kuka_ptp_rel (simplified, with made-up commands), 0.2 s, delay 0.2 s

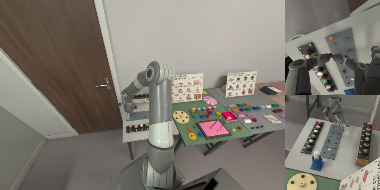R joints 39 36 33 113 -43 46 49, 547 -99 70, 0 0 -100, 68 -74 0, 7, tips 0 -19 158, 30 116 164, 0 11 160, -30 116 164. Torso joints 748. Camera 11 111 826, 64 -41 -66, -54 -84 0

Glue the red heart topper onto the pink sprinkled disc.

PTP_REL {A1 2.14, A2 -2.48, A3 0.05, A4 5.54, A5 1.25, A6 -3.62, A7 8.20}
GRIP(4.0)
